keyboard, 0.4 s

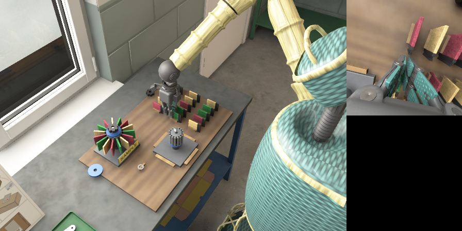R -15 998 965, 0 100 0, 58 0 82, 5. Camera 1046, 0 73 69, 100 0 0

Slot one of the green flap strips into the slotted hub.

> r10 x5
